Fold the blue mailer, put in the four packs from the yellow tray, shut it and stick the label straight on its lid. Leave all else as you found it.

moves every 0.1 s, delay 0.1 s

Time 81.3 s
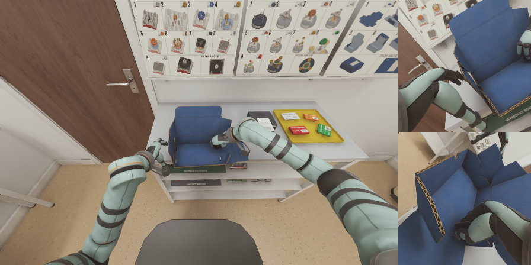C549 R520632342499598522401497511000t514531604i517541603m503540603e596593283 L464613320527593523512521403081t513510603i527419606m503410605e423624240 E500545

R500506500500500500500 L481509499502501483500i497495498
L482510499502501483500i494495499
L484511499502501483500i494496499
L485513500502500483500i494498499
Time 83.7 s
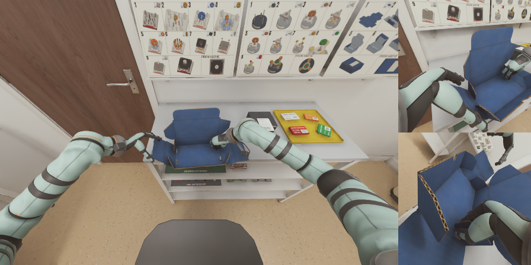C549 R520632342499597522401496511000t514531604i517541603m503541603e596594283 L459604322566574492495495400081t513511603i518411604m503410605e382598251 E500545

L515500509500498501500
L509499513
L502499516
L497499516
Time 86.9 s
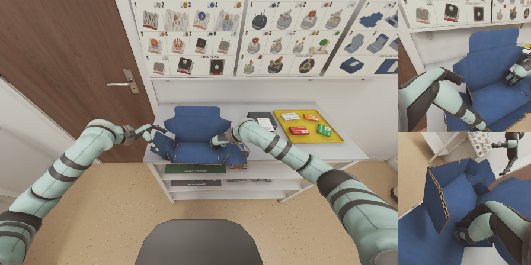C549 R520632342499597523401496512000t514532604i517542604m503541603e596594283 L461604333566575490491494401081t513511603i518411604m503410605e386598260 E500545

L500498520500504500500
L500499516500502500500
L501499513
L501499512m501500500
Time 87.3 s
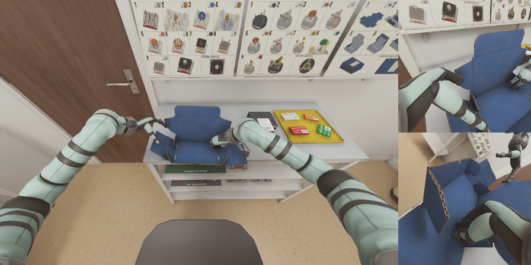C549 R520632342499597523401496512000t514532604i517542604m503541603e597594282 L461604341565574486485494401081t513511603i518411604m503411605e388595267 E500545

L501499512
L502499512e508502509
L502498511
L501498510
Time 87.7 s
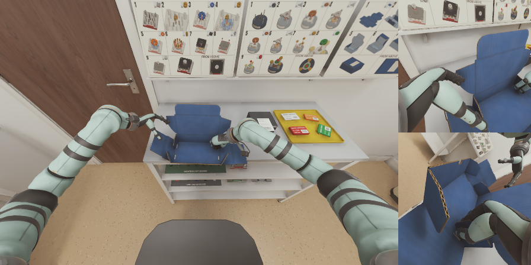C549 R520632342499597523401496512000t514532604i517542604m503541603e597594282 L461604347565574486485494401081t513511603i517413605m504411605e390595271 E500545

L500499507i501497499
L500499499
L499499491i501496499
L498498485
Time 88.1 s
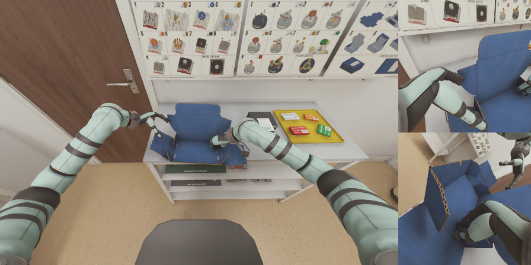C549 R520632342499597523401496512000t515532604i517542604m503541603e597594282 L461604348565575486485494401081t513511603i518411604m504411605e391595273 E500545

L497498482
L496498481i500498499
L497499481i500499500
L498499484i499500500
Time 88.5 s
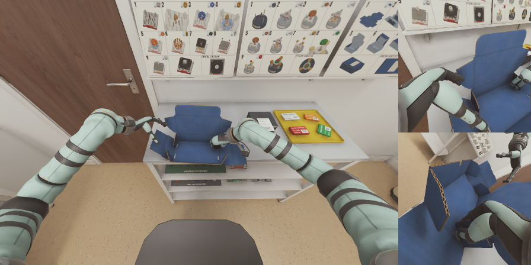C549 R520632342499597523401496512000t515532604i517542604m503541603e597594282 L459604340565575487486495401081t513511603i518411604m504411605e387595267 E500545

L499498488
L499498494
L500499498
hold
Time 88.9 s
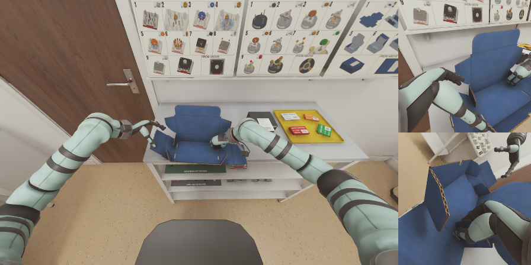C549 R520632342499597523401496512000t515532604i517542604m503541603e597594282 L459603336565575486486494401081t513511603i517411604m504411605e385595263 E500545

hold
L487501497500499499500e497503489
L473504493501498497500
L462507490503497496500
L458511488504496495500
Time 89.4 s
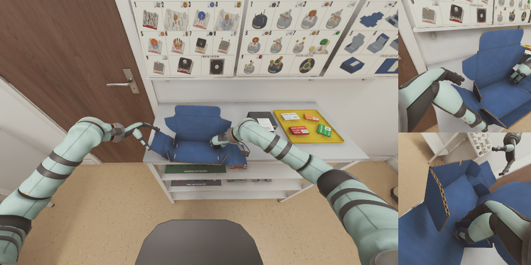C549 R520632342499597523401496512000t515532604i517542604m503541603e596594282 L450605334568573488487496401081t513511603i517411604m504411605e382595257 E500545

L468518488507493493500e505519455
L482525490510490492500e520532455
L492528491511489492500e529534457
L499528491510489492500e535531462
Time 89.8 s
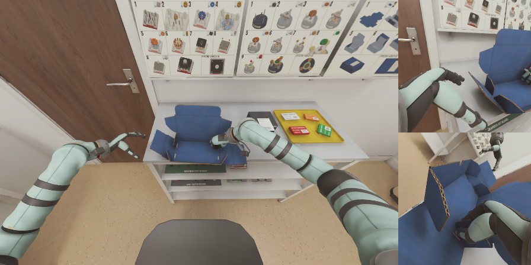C549 R520632342499597523401496512000t515532604i517542604m503540603e597593282 L438614330576565506500509400081t513511603i517411604m504411605e384603238 E500545

L510524494506493495500
L520518497
L524511498500499503500
L524503498500499506500
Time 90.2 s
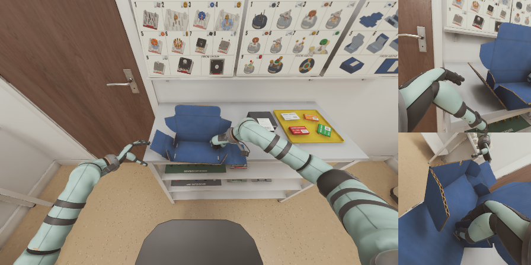C549 R520632342499597523401496512000t515532604i517542604m503541603e596594283 L443624328579560517509516402081t513511603i517411604m504411605e396613227 E500545

L521491498500499511500e512508507
L518483499499499516500e509506513
L516482499499499518500
L516483499500499518500
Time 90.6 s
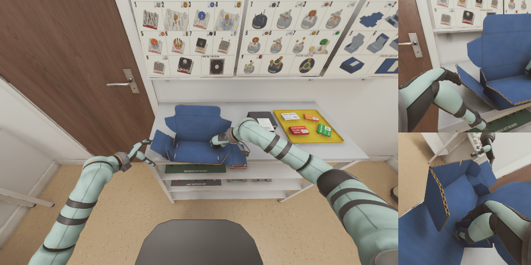C549 R520632342499597523401496511000t515532604i517542604m503541603e596594283 L452620328565574518507517402081t513511603i517411604m504411605e402617230 E500545

L517485499500499518500
L518486499499499519500i501500500
L520488498500500519500
L521490498501500517500
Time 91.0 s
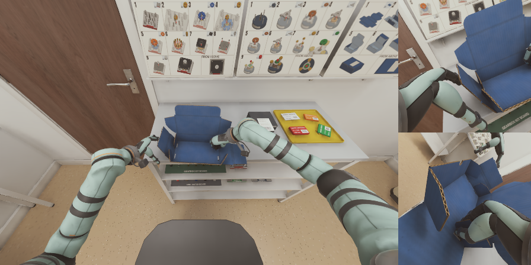C549 R520632342499597523401496512000t515532604i517542604m503541603e596594283 L458615327541589519504519402081t513511603i518411604m504411605e405618241 E500545

L522491498502502514500
L522494499504506511500
L520499499507507507500
L518504498510506503500
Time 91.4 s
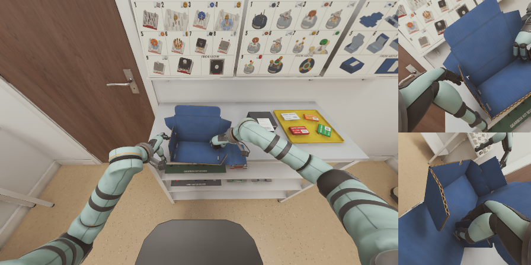C549 R519632342499597522401496511000t515532604i517542604m503541603e596594283 L467613327524594523495525403081t513511603i518411604m504411605e411619251 E500545

L516508498511503501500
L514510499511499500500
L512510499510498500500i502500500
L509508499507499501500
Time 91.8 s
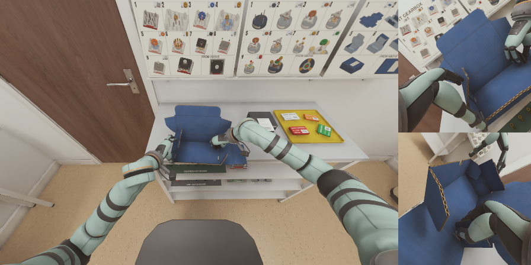C549 R520632342499597523401496512000t515532604i517542604m503541603e597594283 L473616327522590537493540409081t513511603i517410604m504411605e412620246 E500545

L505505500503500501500
hold
L501500500i503501500
L501499500500500500500
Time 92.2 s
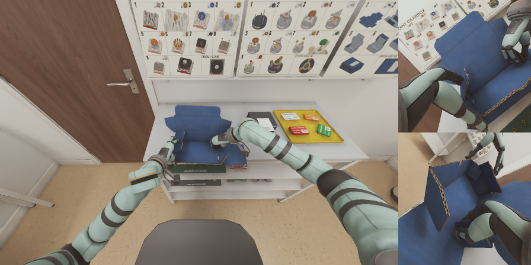C549 R520632342499597523401496511000t515532604i517542604m503541603e596594283 L475618327521588542493544411081t513511603i517410604m504411605e413621243 E500545

Li503502500
Li502502501
L501500500500501500500i500509503m500503500
L501501503504502499500i499512502m500509500
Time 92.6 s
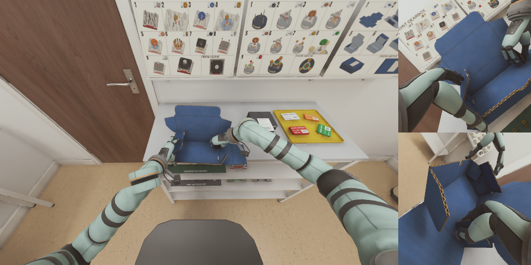C549 R520632342499597523401496511000t515532604i517542604m503541603e596594283 L475618327522588542493545411081t513511603i518410603m504411605e413621243 E500545

L501501506507503498500i499510501m500513500
L501502507508504498500m500506500
L501502506508504498500i500507500m500505500
L500501504505502498500t500494502i501504501m500501500
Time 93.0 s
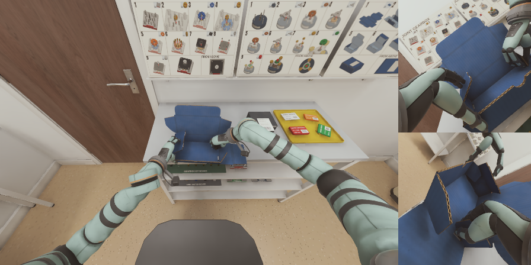C549 R520632342499597523401496511000t515532604i517542604m503541603e596594283 L476619329526582550490554416079t513512603i517420605m504421605e410620242 E500545

L500501502502501499500t500491502i501505501
Lt500491502i500505501m500502500
Lt500491502i500507500m500504500
hold
